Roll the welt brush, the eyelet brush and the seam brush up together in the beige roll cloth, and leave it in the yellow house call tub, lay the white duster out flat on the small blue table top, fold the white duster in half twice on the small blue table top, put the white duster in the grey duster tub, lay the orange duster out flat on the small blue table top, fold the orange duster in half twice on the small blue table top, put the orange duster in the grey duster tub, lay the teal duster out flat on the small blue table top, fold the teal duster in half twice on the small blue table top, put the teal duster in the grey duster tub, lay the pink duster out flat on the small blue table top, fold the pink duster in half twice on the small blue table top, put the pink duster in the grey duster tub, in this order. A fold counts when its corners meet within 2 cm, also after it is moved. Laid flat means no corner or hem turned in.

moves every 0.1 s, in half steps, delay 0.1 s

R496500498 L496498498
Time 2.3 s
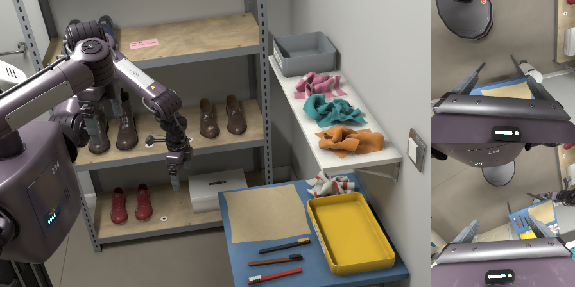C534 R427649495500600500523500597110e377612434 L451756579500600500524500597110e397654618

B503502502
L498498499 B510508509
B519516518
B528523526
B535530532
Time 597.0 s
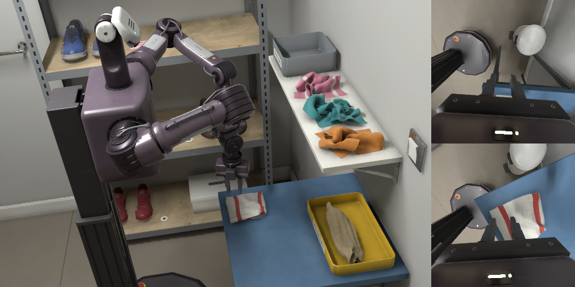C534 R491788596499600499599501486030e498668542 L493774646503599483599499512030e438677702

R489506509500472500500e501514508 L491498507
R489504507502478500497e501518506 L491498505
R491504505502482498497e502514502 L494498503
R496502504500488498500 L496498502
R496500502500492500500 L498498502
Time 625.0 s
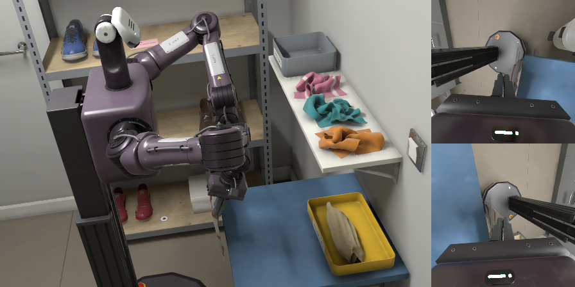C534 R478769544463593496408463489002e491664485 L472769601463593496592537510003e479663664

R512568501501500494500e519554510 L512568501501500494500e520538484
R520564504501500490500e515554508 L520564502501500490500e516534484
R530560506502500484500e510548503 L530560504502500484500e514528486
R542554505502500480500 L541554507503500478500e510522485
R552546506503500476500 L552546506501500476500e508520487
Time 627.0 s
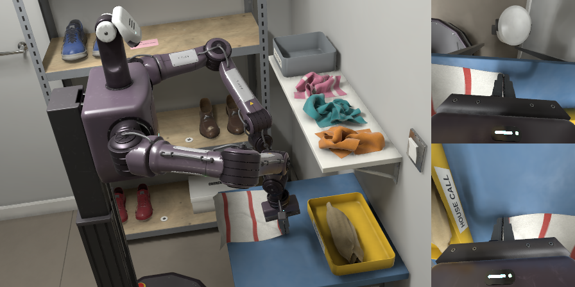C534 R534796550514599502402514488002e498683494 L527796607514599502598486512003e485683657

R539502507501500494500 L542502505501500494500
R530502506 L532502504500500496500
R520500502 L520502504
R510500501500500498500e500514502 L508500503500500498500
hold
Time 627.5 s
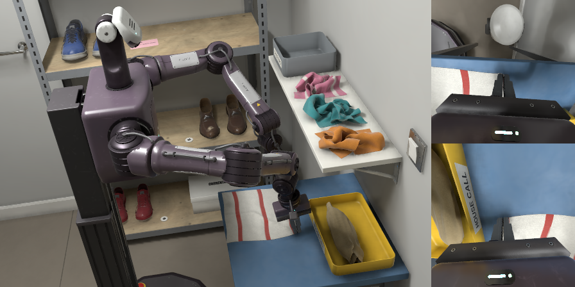C534 R542797551517599502402517488002e499685497 L535797608517599502598483512003e486685655

hold
L498498500
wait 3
R498500502
hold
hold
R504500500
R510498501 L500498502
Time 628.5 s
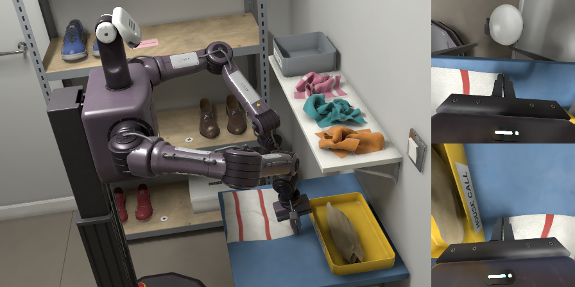C534 R542797551517599502402517488002e499685497 L535797608517599502598483512003e486685655

R512498501
R514500500500500500505 L500498502500500500505
L500496502
R504498500500500498508 L502496500500500500508
L502498500
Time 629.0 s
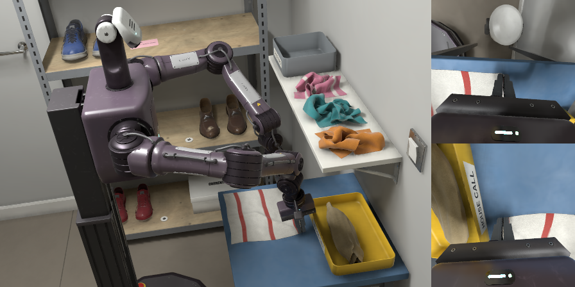C534 R545797551517599502402517488002e500685498 L536796608517599502598483512003e486685654

R500500500500500500513 L500500500500500500514
R500500500 L502500502
R500500500498500500518 L504498502500500500505
R500500500 L504498500
R502500500 L504498500
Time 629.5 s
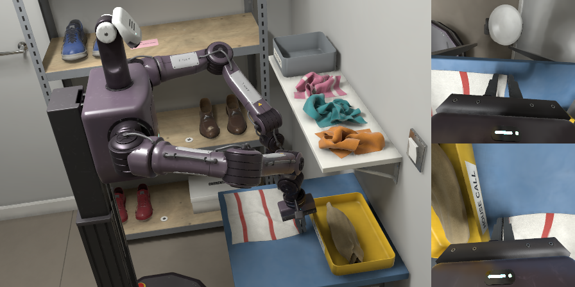C534 R546797551517599502402517488015e500686499 L537796608517599502598483512022e486685654

R502498500 L508498503
R504496500 L514498504
R506494501 L520496504
R506494499 L521496507500500498503
R504494498 L517496506
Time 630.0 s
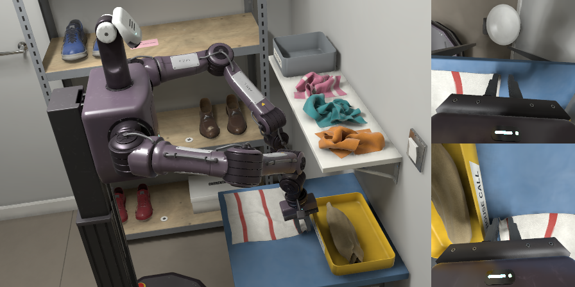C534 R548796551517599502402517488020e500686499 L542796609517599502598483512022e487685652

R502492498500500498503 L511494505500500500505
R498480496500500496500 L507482507500500496500
R497466494501500492506 L505466509501500492504
R499462494501500490500 L501460510501500490500e494472515
R498466496501500492500e494480485 L499464508501500492500
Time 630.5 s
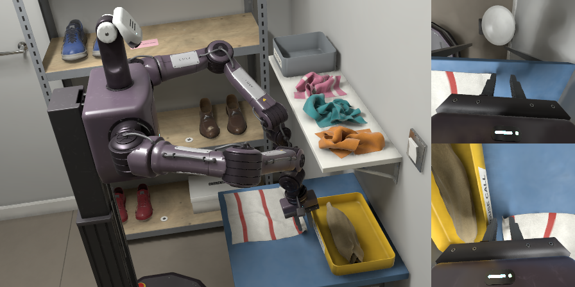C534 R548790550522597502403522488026e499682495 L544790611522598503597478511030e486681655

R496478498500500496500 L499478506501500494500
hold
R498502500
hold
hold
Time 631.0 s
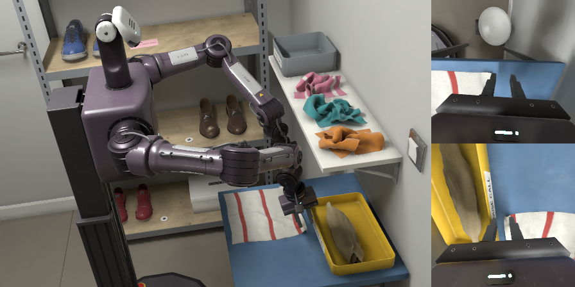C534 R549788550524597503404524488026e498680494 L545788612524597503596476511030e485679656

hold
hold
hold
R498496500
hold
hold
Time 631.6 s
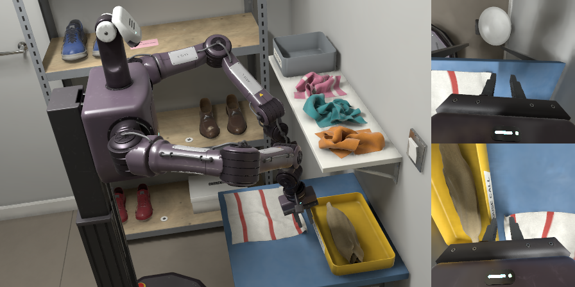C534 R548787550524597503404524488026e498680494 L545788612524597503596476511030e485679656

hold
L486500496489502505491
L473500491479504508485
L465502490473504509500
L461502487467506510479
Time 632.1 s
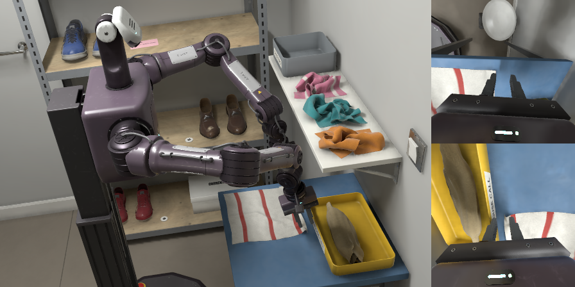C534 R548787549524597503404524488026e498680494 L540788610519598490598482512026e482680663

L464504484465506510500
L466506482465504510495
L468514478465502510500
L472518479465502508495
L480522484473502505500
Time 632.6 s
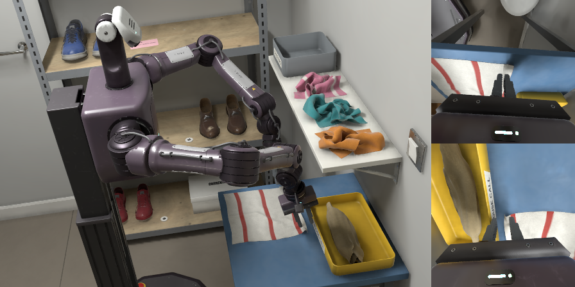C534 R548787550524597503404524488026e498680494 L531791605510590457599495512000e475688676

L487522490479502504500
L493522495488500503500
L496518498494500501500
L496510496
L498502500
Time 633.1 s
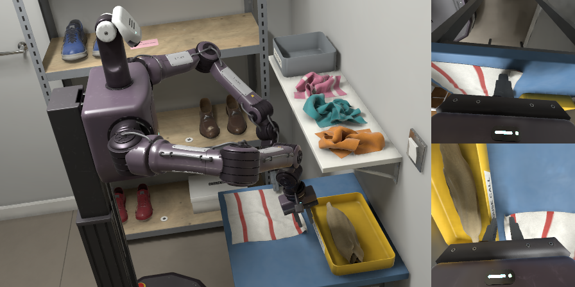C534 R548787550524597503404524488026e498680494 L530797603507585447599498512000e474694677

hold
hold
hold
L498500500
L498502498
L498504498
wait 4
L496504500500498500512
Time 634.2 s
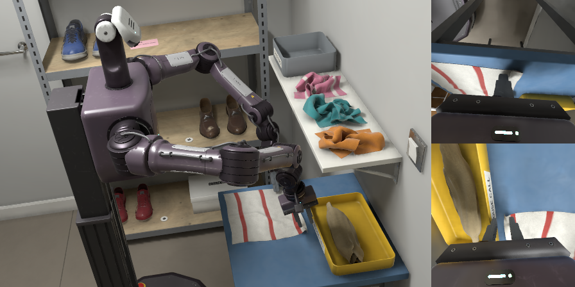C534 R548787550524597503404524488026e498680494 L530797603508585447599498512000e474694676

hold
hold
L496502500
hold
hold
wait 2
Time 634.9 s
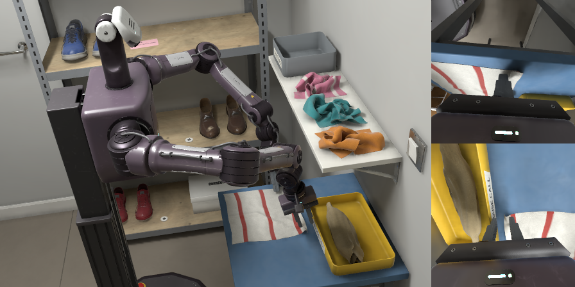C534 R548787550524597503404524488026e498680494 L530797603508585447599498513009e473694677

L498502500500502500510
L502502500
L504504500500500502510
L508504501
L508504501502500500510
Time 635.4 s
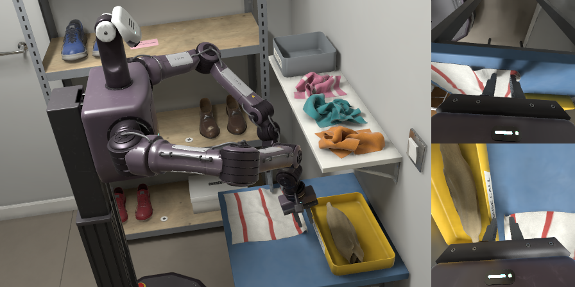C534 R548787550524597503404524488026e498680494 L531797603507584447599499512032e474694676

L512502501
L510502501500500500510
L512502501
L508502501500500500510
L510502501
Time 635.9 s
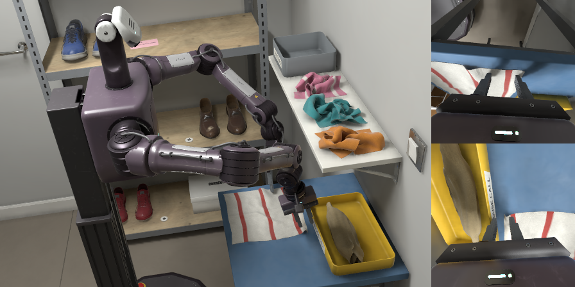C534 R548787550524597503404524488026e498680494 L535797604507584447599499512058e475695674

L508502501
L512502501
L512502501
hold
L502502502
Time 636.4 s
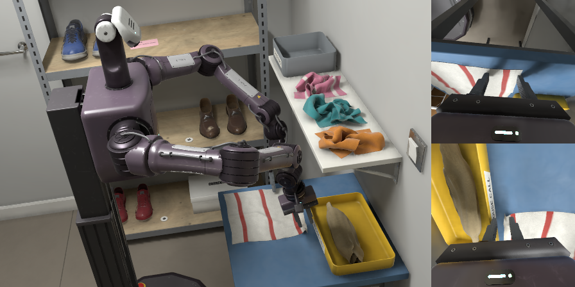C534 R548787550524597503404524488026e498680494 L537797604507584447599499512062e477695672

hold
hold
R478494497498490502503 L500488504509498491494
R457488493496478504504 L499474506518494486490
R445486491494472503500 L500468504519492490490
R442486493493468505500 L498470502519488494490
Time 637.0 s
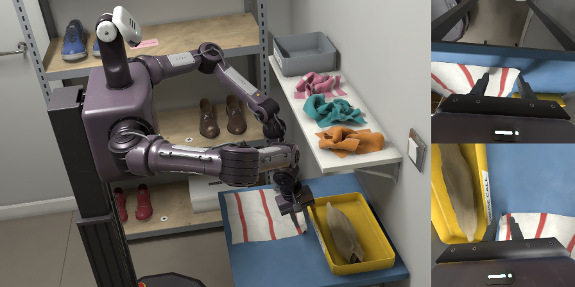C534 R543786549522598503405522477030e497678490 L538794605513588454599493514053e476691674

R442490497491466505500 L500480496516482500500
R446492500491464505500e495502489 L503488492512476503496
R449494504493464505500 L506490487510472503500
R451494506494466503500 L506490483509468505494
R453494507494466503500 L504492480509464505500
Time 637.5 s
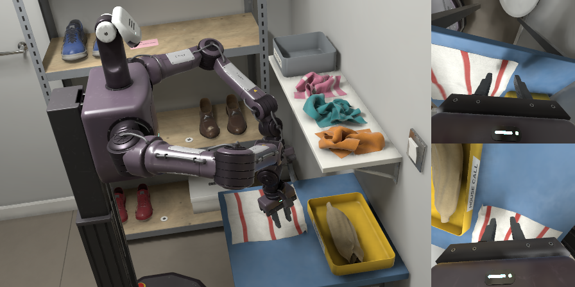C534 R528784549517599502417515446030e495676487 L539789603520593470594491534046e479689670

R455496509494468503500 L504496480507464505497
R456496511496468504500 L504496480505464505500e518504464
R458496511496468504500 L504496480504464504497e519506462
R458496511496470504500 L504496480502464502500e516508466
R458498513496470504500 L504498480502464502500
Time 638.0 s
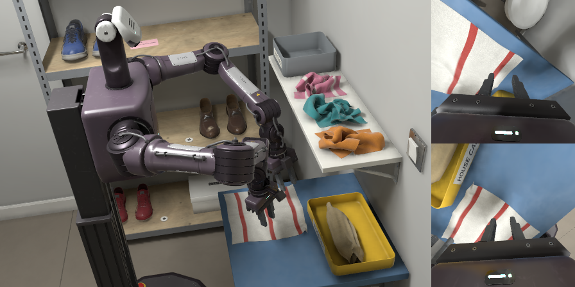C534 R516783551513599502438510422030e495674488 L541788597524596483577492564040e483690662

R460502517496468502500 L505498478500464502500
R459504521496468502500e511494527 L505502478498464502500
R459508525496470502500 L504504480498464502500
R462508530496472502500 L506502481498464502497
R464512532498472502500 L504504480498464502500
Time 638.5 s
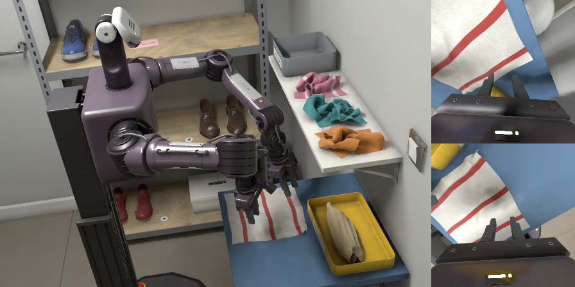C534 R505784557511599501463505407030e498673496 L543789591526596491550494586040e486694653

R464512532498470502500 L504506480498464502500
R464514534498472502500 L505506478498464502500
R464516536498472502500 L505504478498464502500
R466516536496472502500 L504506480498464502500
R466516536496474502500 L504506480498464502497e505508454
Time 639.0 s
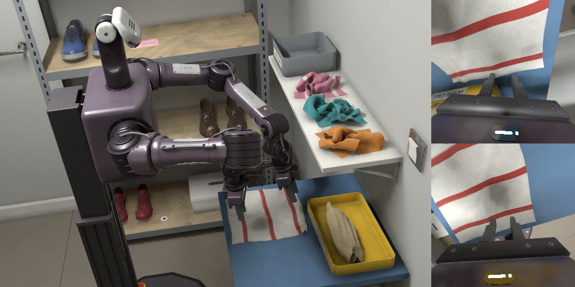C534 R496788566508600502490502401030e501676507 L545791585527596498518497598037e487699643

R468516534498476502500 L504506480498466502500
R472514531498478502500e505510545 L504504482498470500500
R477512523500482500500e502506532 L499504488498476500500
R484508516500488500500 L501502492498484500500
R493502509
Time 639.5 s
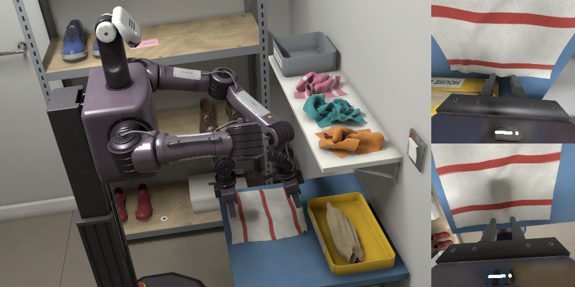C534 R488793574507600501511500401030e502679518 L546793581525597503489499599034e488701635

hold
hold
hold
R496508500 L496508500
R496518500 L496516500500500502500
R498524502 L496518498
